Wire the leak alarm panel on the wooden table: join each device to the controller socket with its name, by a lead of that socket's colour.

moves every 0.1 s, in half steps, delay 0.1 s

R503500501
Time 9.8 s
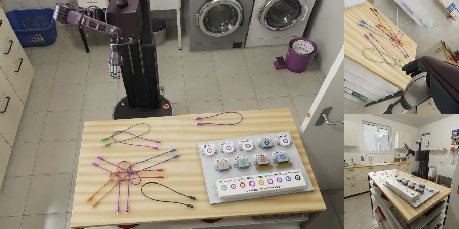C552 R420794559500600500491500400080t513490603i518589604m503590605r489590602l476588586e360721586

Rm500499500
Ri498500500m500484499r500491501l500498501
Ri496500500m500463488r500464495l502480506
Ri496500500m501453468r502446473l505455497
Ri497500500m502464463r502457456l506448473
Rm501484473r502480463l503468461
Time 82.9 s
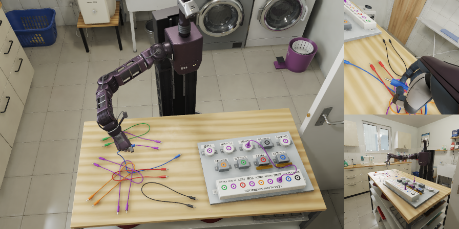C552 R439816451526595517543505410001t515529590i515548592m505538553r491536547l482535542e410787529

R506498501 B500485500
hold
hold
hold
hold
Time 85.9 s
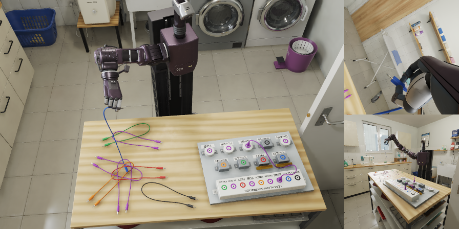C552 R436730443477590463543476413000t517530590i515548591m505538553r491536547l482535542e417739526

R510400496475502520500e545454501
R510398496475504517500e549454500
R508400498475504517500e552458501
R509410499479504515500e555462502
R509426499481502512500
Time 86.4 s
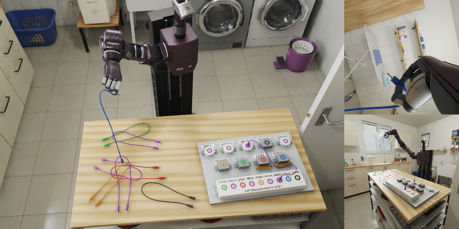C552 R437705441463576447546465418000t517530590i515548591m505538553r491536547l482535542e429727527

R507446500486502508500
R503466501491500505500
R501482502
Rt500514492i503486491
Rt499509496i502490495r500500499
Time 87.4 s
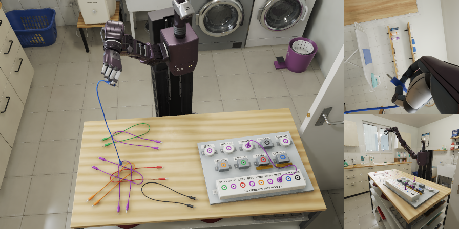C552 R438695440459570441547461421001t516529590i515548591m505538553r492536547l482535542e439722526

hold
hold
hold
hold
hold
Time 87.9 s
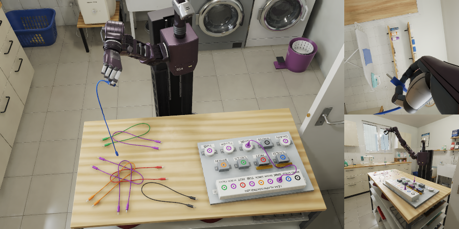C552 R438695440459570441547461421001t516529590i515548591m505538553r492536547l482535542e439722526

hold
hold
hold
hold
hold
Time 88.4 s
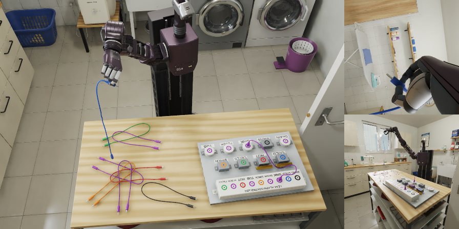C552 R438695440459570441547461421001t516529590i515548591m505538553r492536547l482535542e439722527

hold
hold
hold
hold
hold
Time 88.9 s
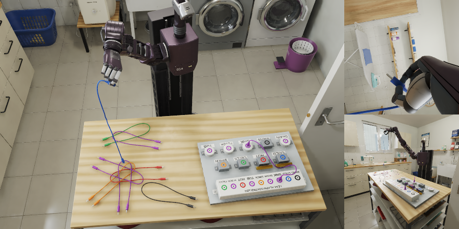C552 R438695440459570441547461421001t516529590i515548591m505538553r492536547l482535542e439722527

hold
hold
hold
hold
hold
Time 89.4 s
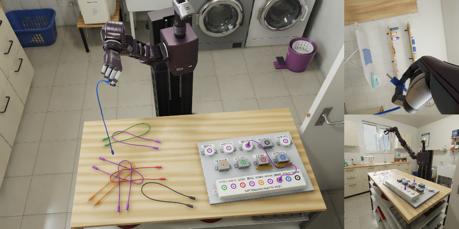C552 R438695440459570441547461421001t516529590i515548591m505538553r492536547l482535542e439722527

hold
hold
hold
hold
hold
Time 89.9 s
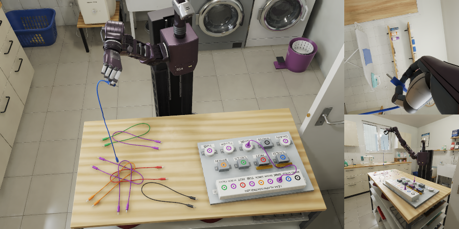C552 R438695440459570441547461421001t516529590i515548591m505538553r492536547l482535542e439722527

hold
hold
hold
hold
hold
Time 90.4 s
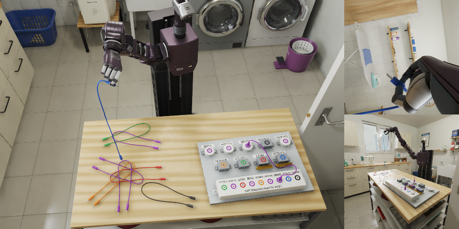C552 R438695440459570441547461421001t516529590i515548591m505538553r492536547l482535542e439722527

hold
hold
hold
hold
hold
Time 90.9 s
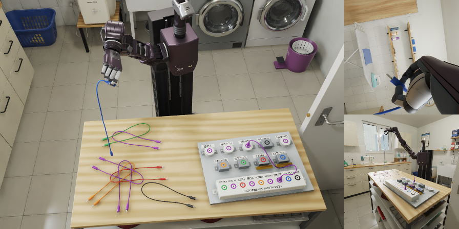C552 R438695440459570441547461421001t516529590i515548591m505538553r492536547l482535542e439722527

hold
hold
hold
hold
hold
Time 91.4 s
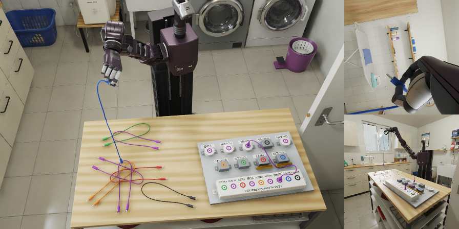C552 R438695440459570441547461421001t516529590i515548591m505538553r492536547l482535542e439722527

hold
Rt499507496
hold
hold
hold
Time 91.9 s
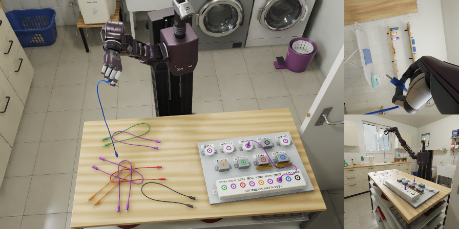C552 R438695440459570441547461421001t515529590i515548591m505538553r492536547l482535542e439722527

hold
hold
hold
hold
hold
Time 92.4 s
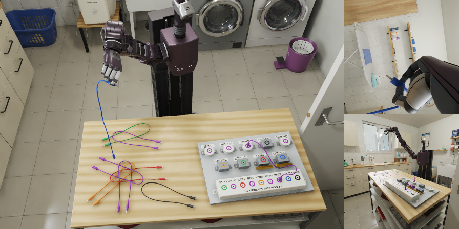C552 R438695440459570441547461421001t515529590i515548591m505538553r492536547l482535542e439722527

hold
hold
hold
hold
hold
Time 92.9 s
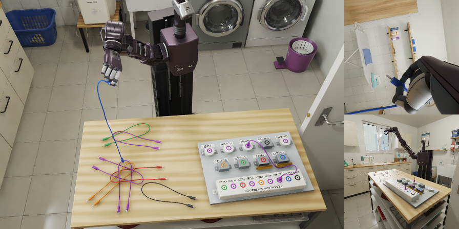C552 R438695440459570441547461421001t515529590i515548591m505538553r492536547l482535542e439722527

hold
hold
R509498506
R516498511497500499500
R529498520494498499500
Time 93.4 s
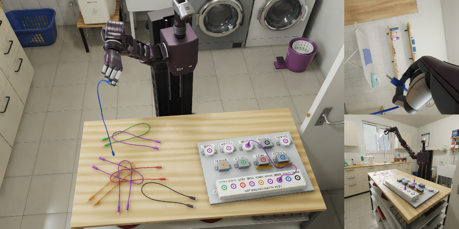C552 R439694441459570441547461421001t515529590i515548591m505538553r492536547l482535542e439722527

R538500528492498498500
R544504537490496499500t501508497i502492496
R546512544488496500500t501510496i502491495
R536522548488496503500t501511494i502489493e442520528
R524530551490496506500t501513493i501487492
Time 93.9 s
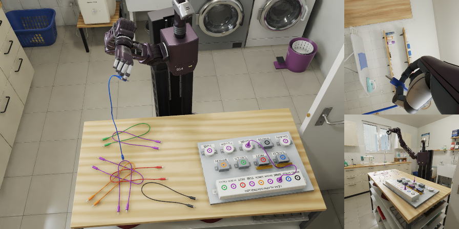C552 R448696448460565435548454425001t515529590i517548592m505538553r492536547l482535542e429725531

R513540555492498510500t502514493i502486491
R505544558492498510500t502516491i502485489
R501550556493500511500
R501550556493500511500i503485490
R501550556493500511500
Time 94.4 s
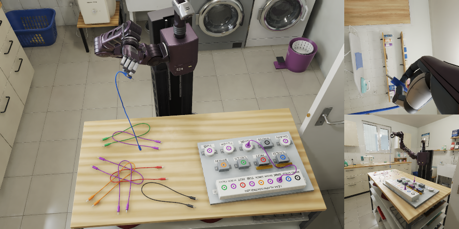C552 R449706461456556429553452430001t515529590i515548591m505538553r492536547l482535542e414733537

R501548556495498510500
R500542549495498510500
R500534538496498509500
R501522521
R502508508499500503500
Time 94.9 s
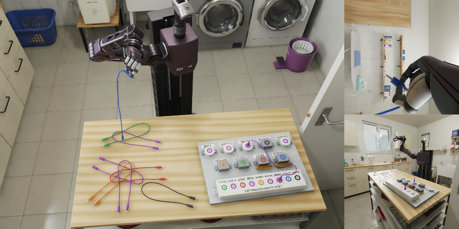C552 R449716472453548426558453433001t515530590i516548591m505538553r492536547l482535542e405743540

R504500500t501511495i502489493
Rt501506497i501493496
hold
hold
hold
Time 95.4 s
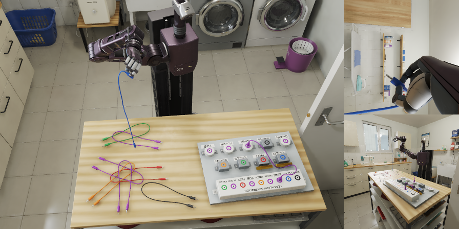C552 R449717473452547426558454433001t516529590i516548592m505538553r492536547l482535542e405744540

hold
B500504500
B500511500
R507498503 B500521500
B499529500
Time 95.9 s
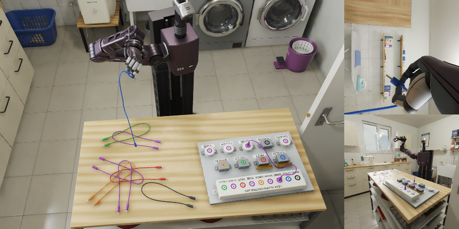C552 R451717473453548426558453433001t516529590i516548592m505538553r492536547l482535542e406743541

B499538500
B499545500
B499552500
B498557500
B498562500
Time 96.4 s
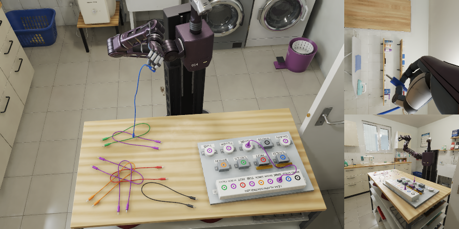C552 R473717482452547426558454433001t516529590i516548592m505538553r492536547l482535542e426743548

B499566501
B499568501
B499570500
B498570500
B498571500
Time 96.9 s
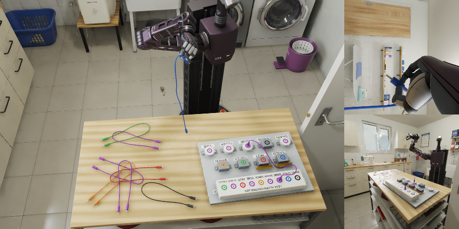C552 R508717494452547426558454433001t516529590i516548592m505538553r492536547l482535542e459743560

B498569500
B499565500
B499562500
B499557500
B499551500
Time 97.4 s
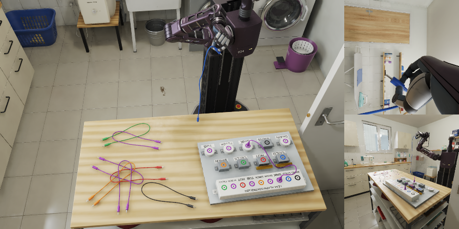C552 R541717507452547426558454433001t516529590i516548592m505538553r492536547l482535542e493744573

B499545501
B499537500
B499529500
B499520500
B500512500
